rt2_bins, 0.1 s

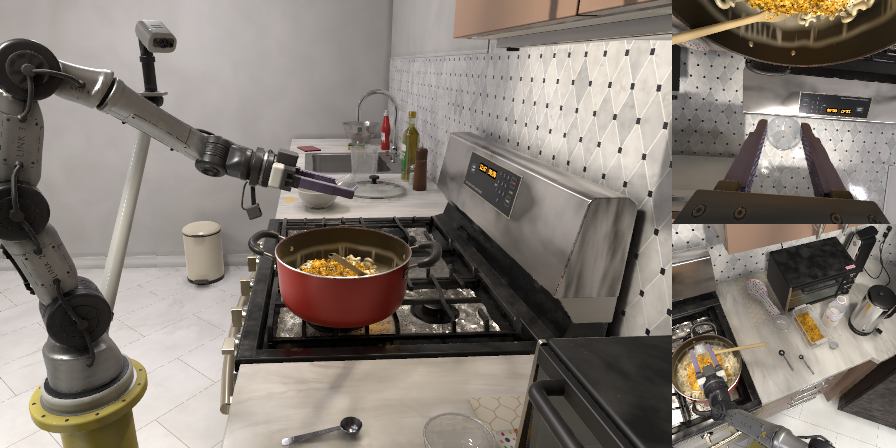R 437 151 1172, 96 3 -26, -3 100 1, 43. Camera 371 -675 1386, 6 95 -32, 100 -6 0

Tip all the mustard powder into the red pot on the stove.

0 128 128 130 138 133 122 128
